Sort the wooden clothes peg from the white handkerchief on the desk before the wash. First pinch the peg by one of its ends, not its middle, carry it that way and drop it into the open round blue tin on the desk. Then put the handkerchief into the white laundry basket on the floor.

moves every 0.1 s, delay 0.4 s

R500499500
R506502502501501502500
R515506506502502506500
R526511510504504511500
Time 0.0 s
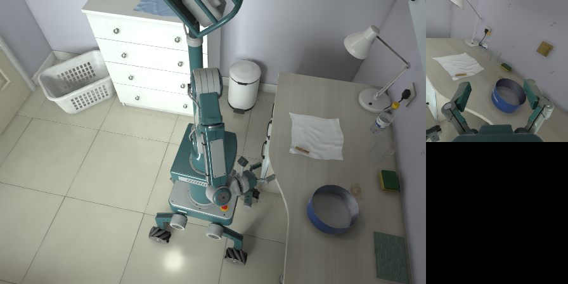C557 R549736379588506548546461420070

R535515513505505514496
R539517515506506516500
R541518516506506516496
R540519517507507516500
R538519517507507516496
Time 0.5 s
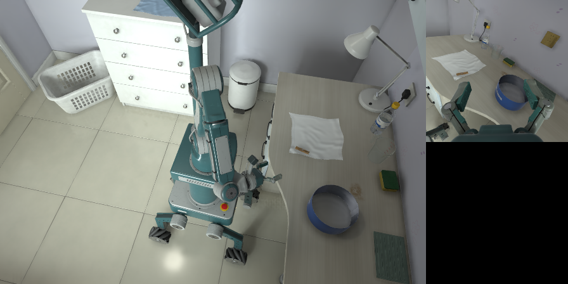C557 R560741383588516544547472416066

R536520519507508515500
R535521520506508515496
R532522522506509515500
R530522523506509515496
R528523525506510515500
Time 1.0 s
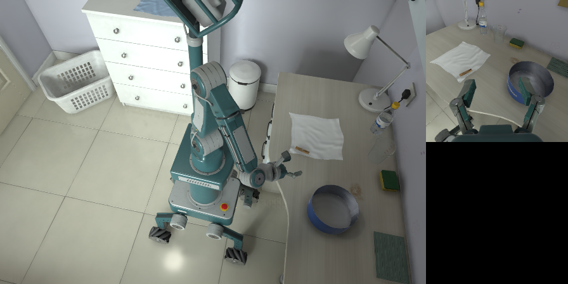C557 R582752393585536538542497409059

R526524526505510515496
R523524528504511514500
R521524529503511514496
R517525531502511514500
R514526532501512514496
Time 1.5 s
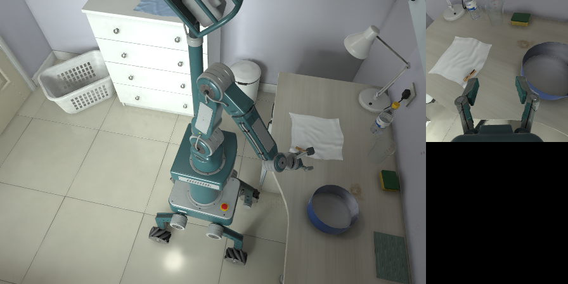C557 R599766406578556530524517404047

R512526533500512513500
R509526534499512513500
R505526535498513512500
R503527535497513511500
R500527535496514511500
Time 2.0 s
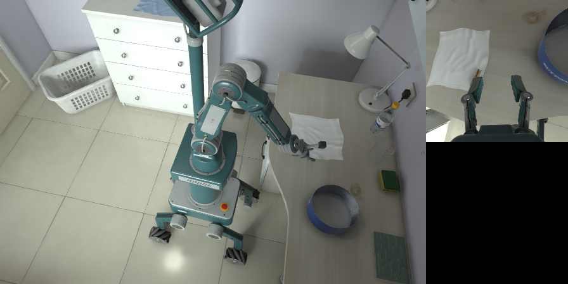C557 R609782425564575515495523403039

R498526536494514510500
R496524535493513508500
R494522532493512506500
R494519527493511505500
R495514521494508503500
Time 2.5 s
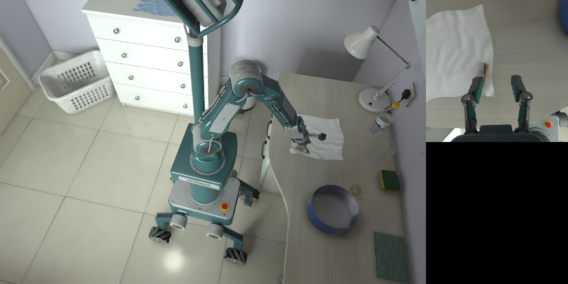C557 R611796443549587496469514406039

R496507512497505502500
R497502504499502501500
R499499500
hold
hold
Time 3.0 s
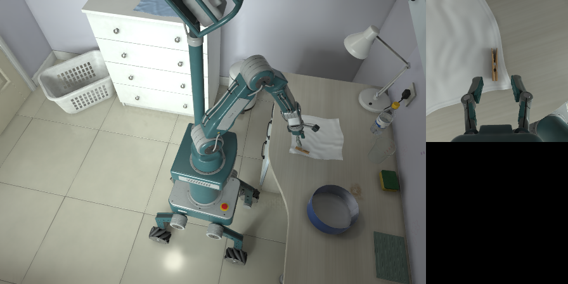C557 R608806456540589479452500412039

hold
R499498499
R498497499
R498497499
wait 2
R499507500500500499497
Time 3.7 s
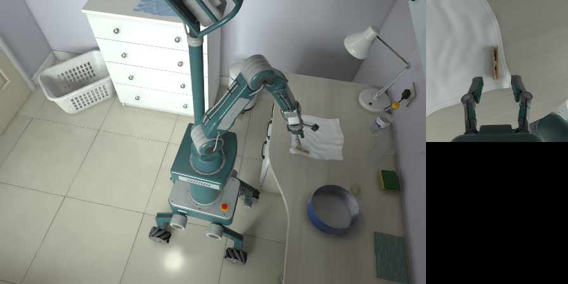C557 R608805456539589478452500412039

R499516501500501499496
R499523502500501499500
R500524502500501499500
R500521501500501499500
R499516501501500499496
R499512501501500500500
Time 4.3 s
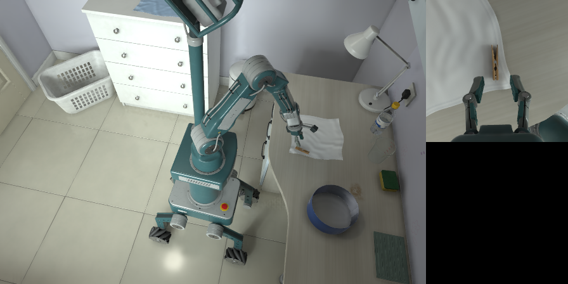C557 R608810457540589478451500413035

R499508499
R500504499
R499501499499500500500
hold
R499498500500500500500
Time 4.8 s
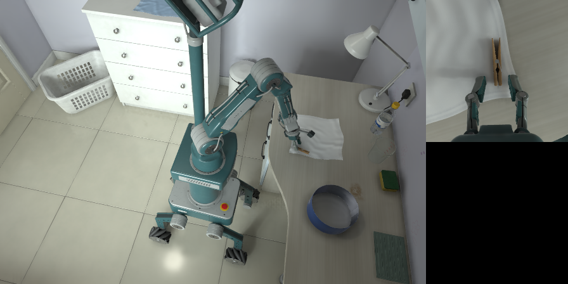C557 R608821457540589478451501413031

hold
R499498499500500500468
hold
R499499499
hold
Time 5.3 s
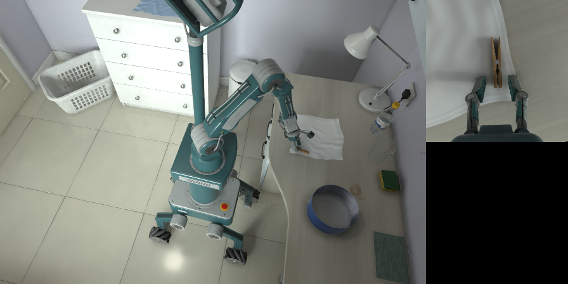C557 R608822457539589477450500413031

hold
hold
hold
hold
hold
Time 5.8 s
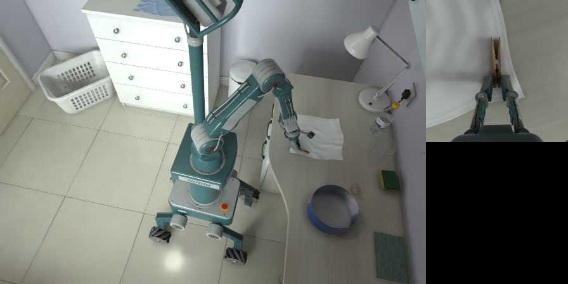C557 R608822457539589477450500413011

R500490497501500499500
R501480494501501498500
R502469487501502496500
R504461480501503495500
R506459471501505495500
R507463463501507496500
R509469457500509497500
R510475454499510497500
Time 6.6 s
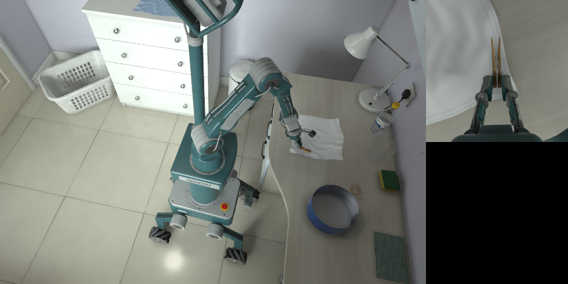C557 R609812453543588478449503414011

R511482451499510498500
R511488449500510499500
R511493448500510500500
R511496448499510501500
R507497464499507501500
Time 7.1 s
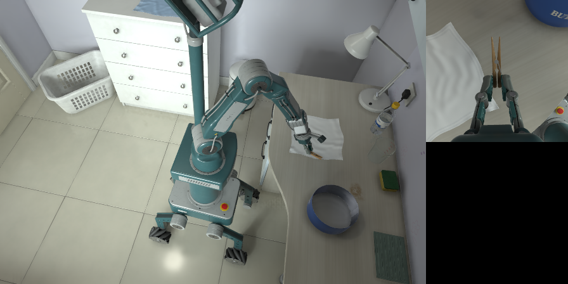C557 R615795429544585471436508424011

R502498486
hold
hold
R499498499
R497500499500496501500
